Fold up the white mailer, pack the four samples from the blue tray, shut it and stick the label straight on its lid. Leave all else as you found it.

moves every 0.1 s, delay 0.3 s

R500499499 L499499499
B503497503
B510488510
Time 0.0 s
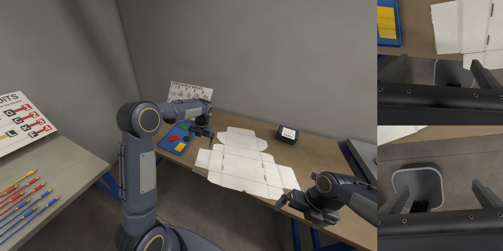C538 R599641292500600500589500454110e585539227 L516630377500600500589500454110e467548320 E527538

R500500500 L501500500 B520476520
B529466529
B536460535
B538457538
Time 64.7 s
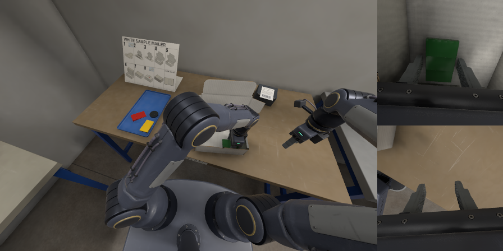C555 R605618312500600500591500541050e580534242 L555652329500600500510500600059e500551292 E506554

hold
L499499500
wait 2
L499496499
L499479499
L499459499
L499443500
L493441500500500500540
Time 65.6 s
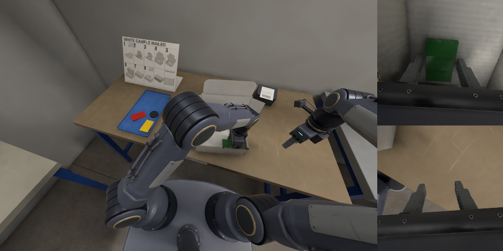C555 R605618312500600500591500541050e580534242 L555651329499600500510500600058e500551292 E506554

L473456501500500500540
L451475502500500500540
L438490503499500500537
L433495503
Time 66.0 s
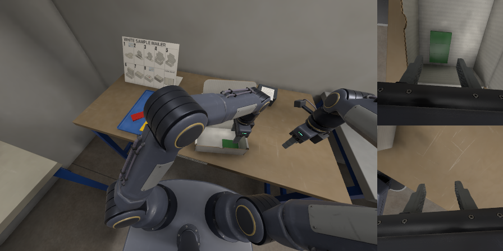C555 R605618312500600500591500541050e580534242 L553628329500600501510499600060e493544288 E506554

L434498503
L434499503
L434499503
L432498504
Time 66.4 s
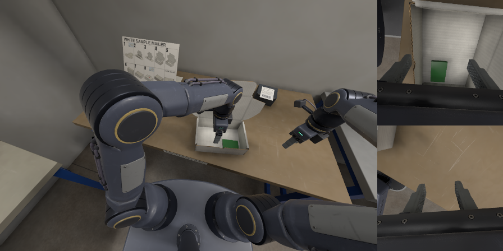C555 R605618312500600500591500541050e580534242 L527624331501600500510500600099e474535285 E506554

L434499505
L434501508500501501500
L438504514500504501500
L440507521500506501500
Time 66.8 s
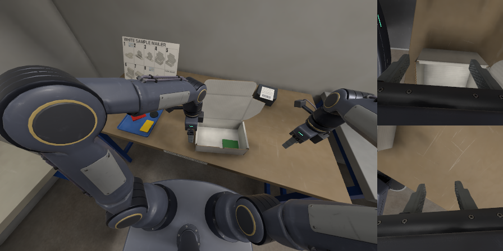C555 R605618312500600500591500541050e580534242 L503624333501600500510500599104e455531281 E506554

L441510527500508500500
L443512530500508500500
L444513532501509501500
L445512530501509501500
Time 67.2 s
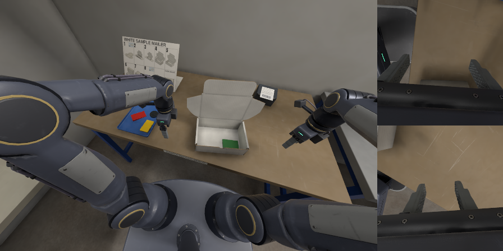C555 R605618312500600500591500541050e581534242 L473626340500600500516500599104e441531279 E506554

L452510526501508500500
L461508521500506500500
L477505512
hold
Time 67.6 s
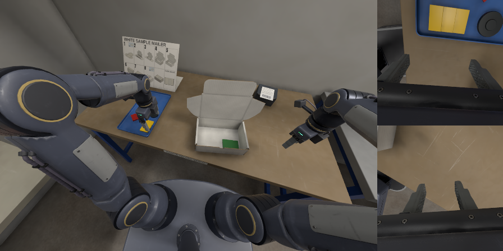C555 R605618312500600500591500541050e581534242 L450631353500600500529500596104e439533286 E506554

hold
hold
hold
hold
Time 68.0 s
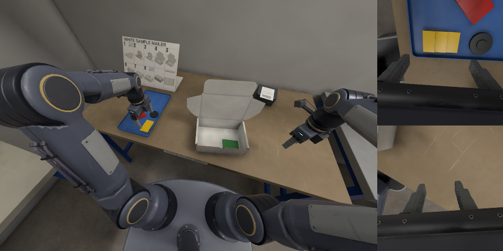C555 R605618312500600500591500541050e581534242 L442633358500600500533500594104e438535291 E506554

hold
L501500500
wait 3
L493515500501500500495
L487531502501499500500
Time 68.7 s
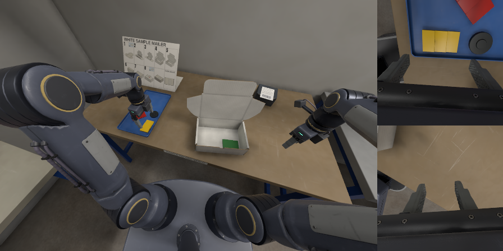C555 R605618312500600500591500541050e581534242 L442633358500600500533500594104e438535291 E506554

L489537502
L494534500
L498524499500500500500
L499515499
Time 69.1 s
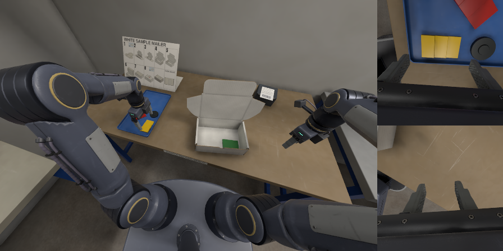C555 R605618312500600500591500541050e581534242 L440640359500600500532500595102e439536295 E506554

L500507499
hold
hold
L500499500500500500460
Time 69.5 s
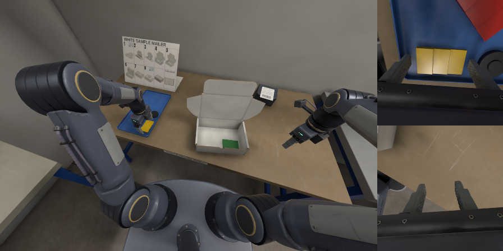C555 R605618312500600500591500541050e581534242 L438651359500600500532500595099e440539301 E506554

L500499500500500500460
L500499499500500500460
hold
L499499499500500500460
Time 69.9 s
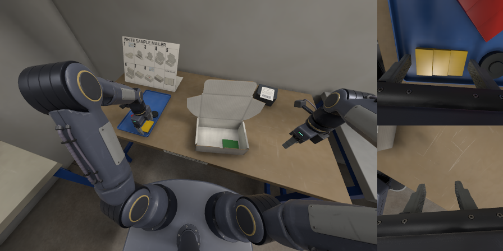C555 R605618312500600500591500541050e581534242 L438652359500600500532500595099e440539302 E506554

L499500499500500500460
L500500500500500500490
L500500499500500500490
L500500499500500500490
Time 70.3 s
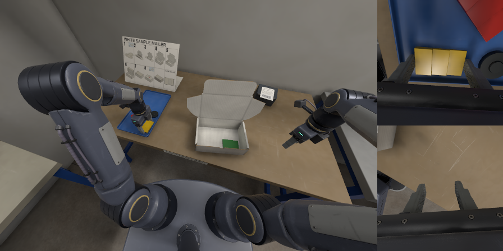C555 R605618312500600500591500541050e581534242 L438652359500600500532500595083e440539302 E506554

hold
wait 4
L500480499
L504462498
L520457491501497500500
